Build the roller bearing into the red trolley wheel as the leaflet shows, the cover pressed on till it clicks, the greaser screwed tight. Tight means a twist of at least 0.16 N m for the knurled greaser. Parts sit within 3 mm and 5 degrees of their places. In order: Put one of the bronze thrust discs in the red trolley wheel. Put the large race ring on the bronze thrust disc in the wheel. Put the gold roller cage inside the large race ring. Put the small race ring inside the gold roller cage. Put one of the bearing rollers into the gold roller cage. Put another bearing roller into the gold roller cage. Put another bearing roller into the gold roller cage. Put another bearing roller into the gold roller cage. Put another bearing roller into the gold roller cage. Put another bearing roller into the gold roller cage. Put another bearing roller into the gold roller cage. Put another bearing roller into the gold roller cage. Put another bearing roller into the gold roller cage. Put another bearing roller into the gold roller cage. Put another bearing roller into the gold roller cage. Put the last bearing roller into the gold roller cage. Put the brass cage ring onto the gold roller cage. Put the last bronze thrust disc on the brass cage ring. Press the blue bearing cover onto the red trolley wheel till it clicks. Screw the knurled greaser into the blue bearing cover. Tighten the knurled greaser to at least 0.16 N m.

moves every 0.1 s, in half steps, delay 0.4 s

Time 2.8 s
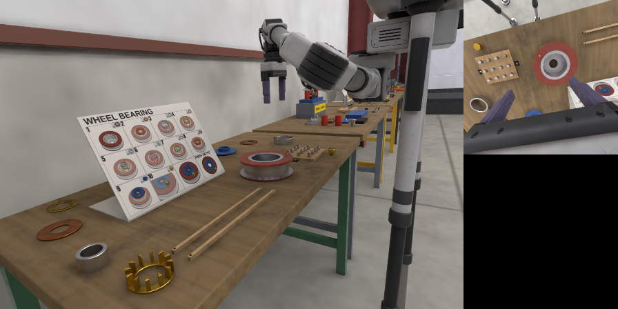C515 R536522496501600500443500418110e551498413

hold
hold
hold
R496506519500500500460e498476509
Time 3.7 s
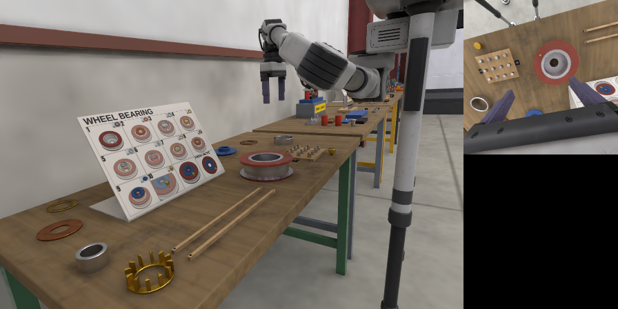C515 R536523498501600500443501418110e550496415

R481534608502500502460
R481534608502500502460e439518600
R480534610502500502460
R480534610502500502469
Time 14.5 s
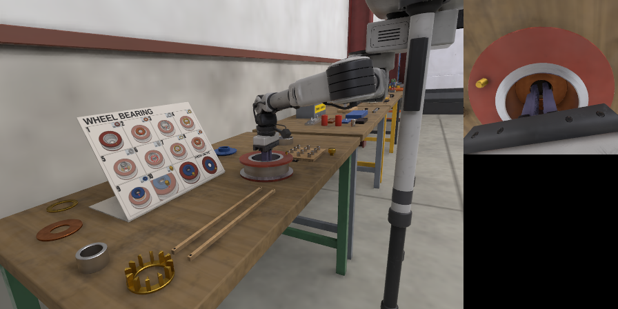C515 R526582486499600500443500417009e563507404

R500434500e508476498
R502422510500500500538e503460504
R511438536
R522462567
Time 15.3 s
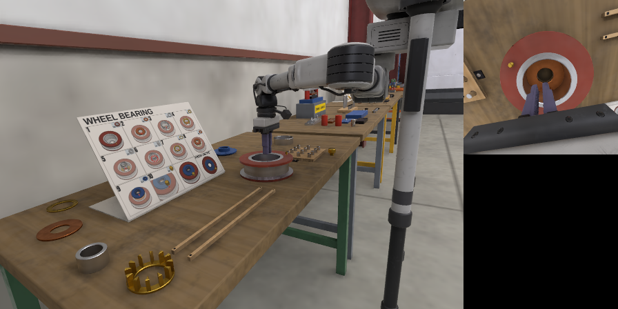C515 R528566490499600500443500418017e562499405

R536498609
R534500607
R532500608
R534500607
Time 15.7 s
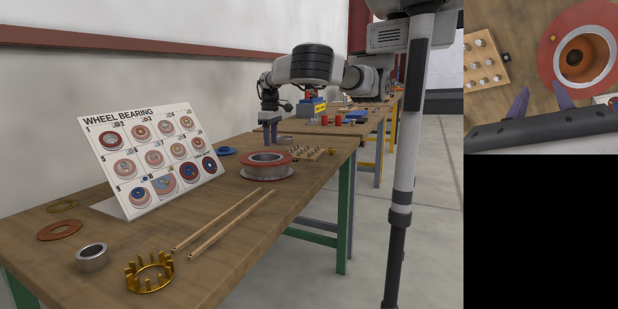C515 R534563512500600500444500417047e546496419

R534500607
R534500607
R534500607
R534500607
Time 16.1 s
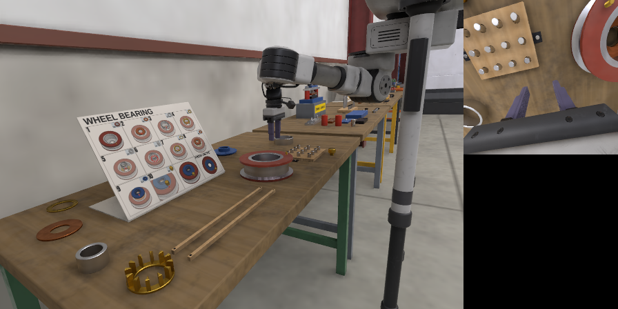C515 R541563531500600500444500417047e531494442

R534500607
R536500607
R536504607
R534508605
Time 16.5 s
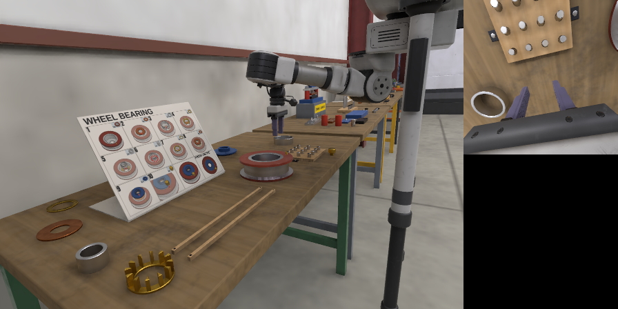C515 R549563557500600500444500417047e523494468

R531516604
R529524594
R520534567
R510534539
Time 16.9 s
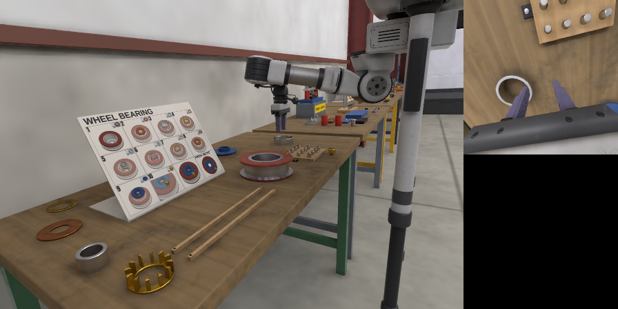C515 R556564579500600499443499418047e523495493

R503520516
hold
R500500500
hold
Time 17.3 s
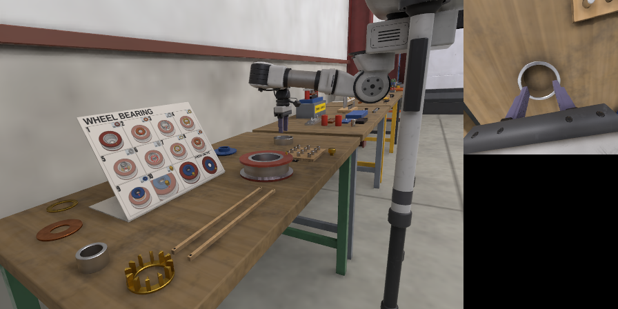C515 R562570596500600499444499417047e527498513

R500504498
R499516496
R499528494
R499534496
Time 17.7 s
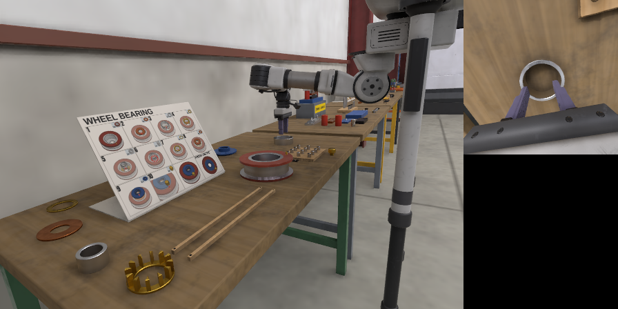C515 R562571598500600499443499417047e528500515

R500532498
R500522500
R500514500502500500519
hold
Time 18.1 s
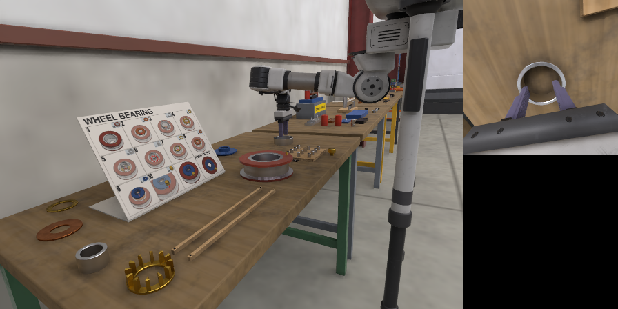C515 R562575597500600500443500418047e527501515

hold
hold
hold
hold
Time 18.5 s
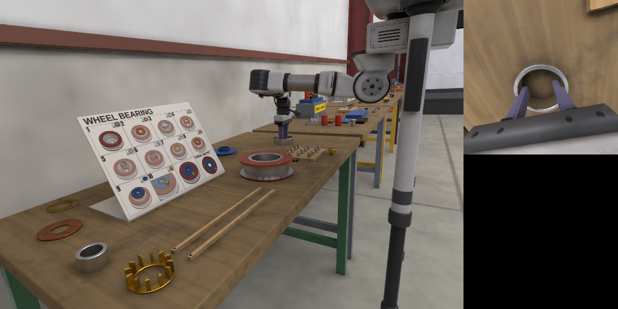C515 R562580597500600500443500418047e527504515

R500498500
R500488500
R500472498
R498448490
R494432479
R488430460
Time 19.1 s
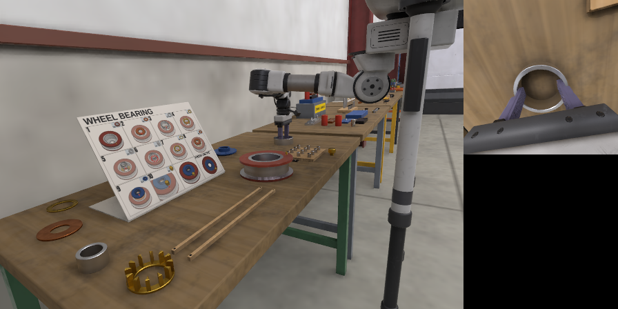C515 R562580597500600500444500417063e527504514

R481440438
R473454420
R469466406498500500500
R467476399
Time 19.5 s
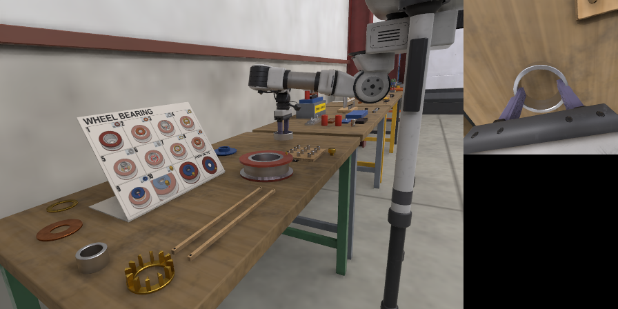C515 R561571595500600500443500418063e527499511

R466486395
R464494393
R464496393
R464498393
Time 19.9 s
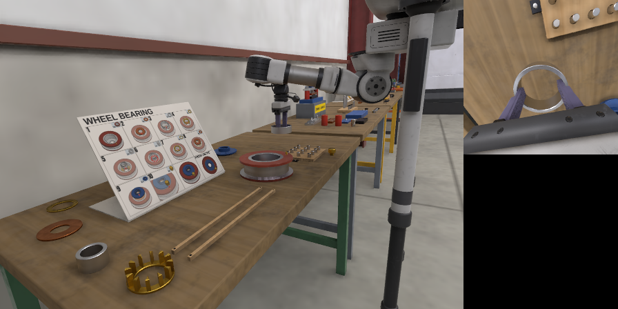C515 R556561579500600500443500418063e523493495

R466498393
R466498395
R464498395
R464498393
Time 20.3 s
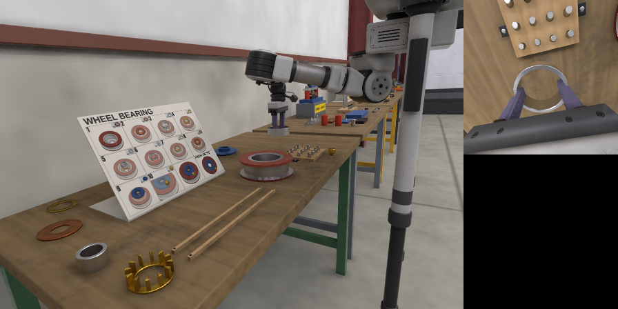C515 R549559557500600500443500418063e523492470

R464498393498500500500
R466498395
R466498395
R466498393
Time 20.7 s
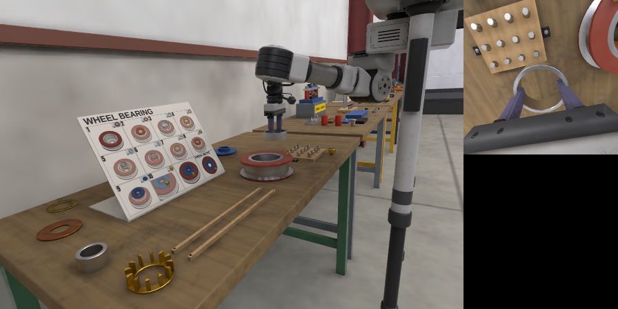C515 R541559535500600501443500418063e530493445

R464500395
R468502400
R471504410
R478506433
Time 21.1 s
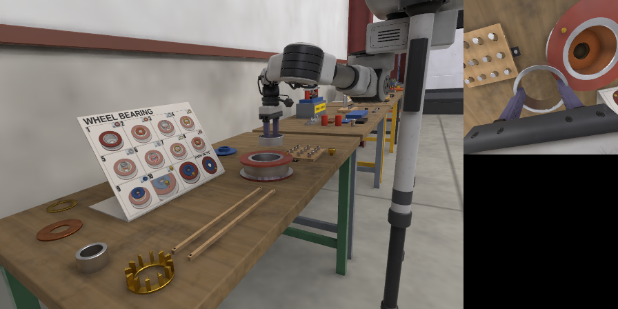C515 R535560515500600500443500418063e544495422

R485508458498500500500
R492508481
R499506494
hold
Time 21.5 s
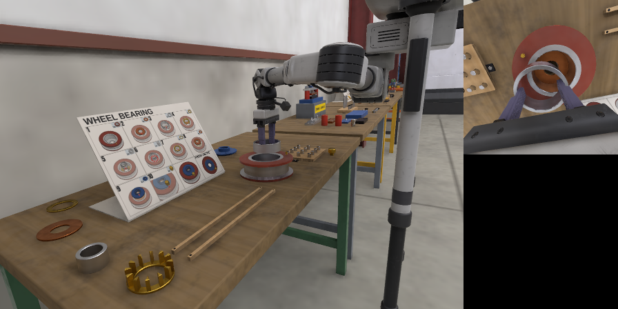C515 R527561491500600501443501418063e560499407

hold
hold
R500500500
R500502500502500500500
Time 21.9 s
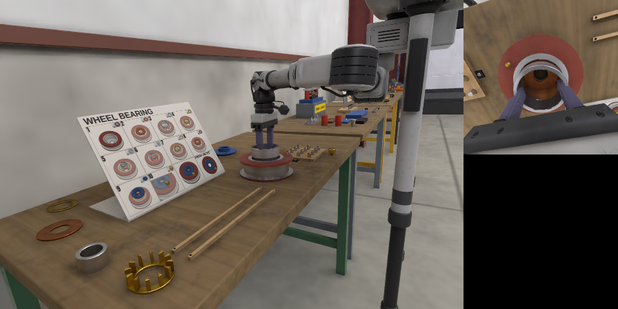C515 R525563486500600500443500418063e564500404

R500504500
R502506498
R502508498
R502508500
R500508500
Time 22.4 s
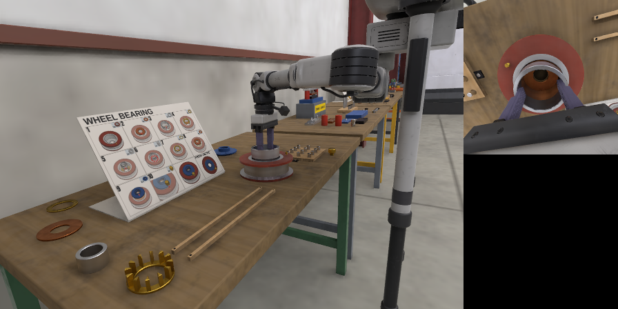C515 R526564486500600501443500418063e564501404

R500508500
R500508500
R500508500
R500506500
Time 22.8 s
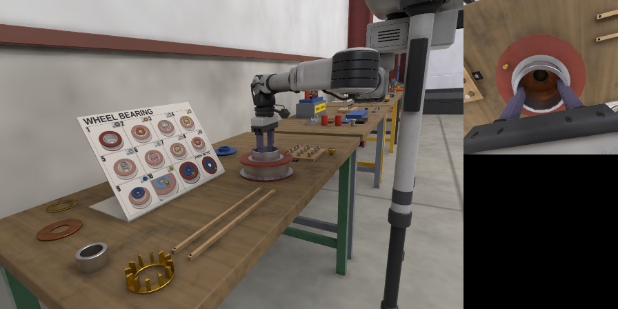C515 R526566486500600501443501418063e565502403

R500506500
R500508500
R500508500
R500508500
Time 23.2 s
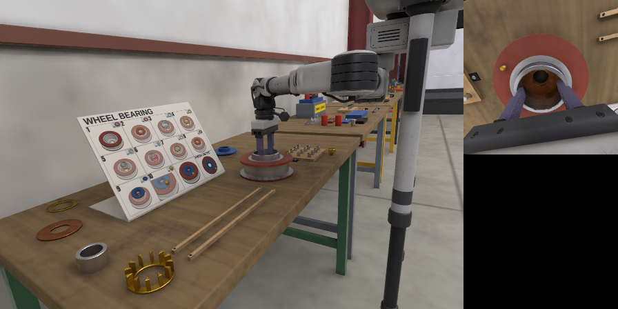C515 R526568486500600501443501418063e564503403

R502508500
R502508500
R500506500
R500508500
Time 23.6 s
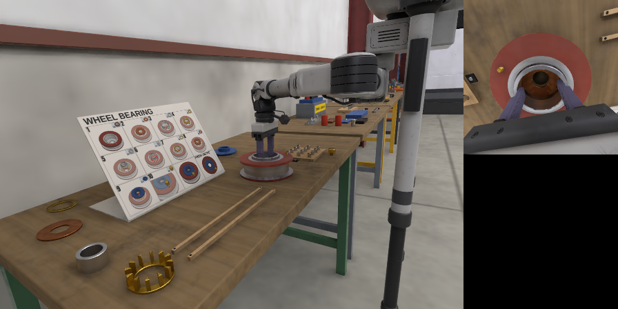C515 R526570486500600501443501418063e564504403

R500508500
R502508500
R500508500
R500506500
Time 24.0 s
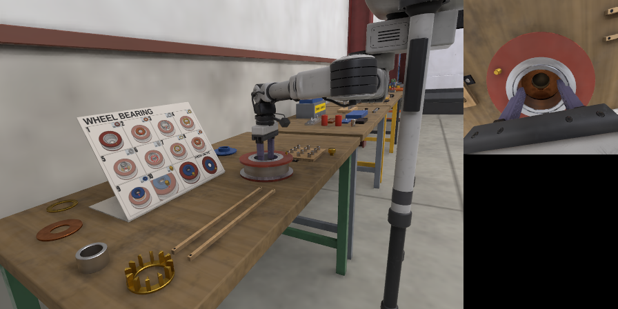C515 R526573486500600501443501418063e564505403

R500506500
hold
hold
R500504500500500500490
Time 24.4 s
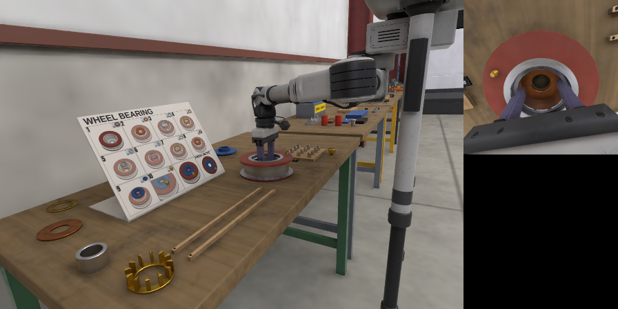C515 R526575486500600501443501418063e564507403

hold
hold
hold
hold
